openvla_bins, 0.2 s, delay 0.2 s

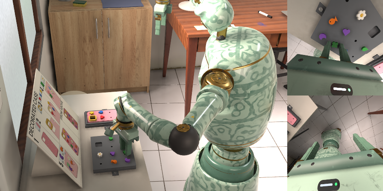R 80 -321 1685, -3 83 55, 26 -53 81, 110. L -70 209 1390, -3 83 55, -58 -46 67, 28. Base. Camera 984, 3 -83 -55

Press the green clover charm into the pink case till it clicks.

128 128 128 128 128 128 255 128 128 128 128 128 128 64 128 128 128
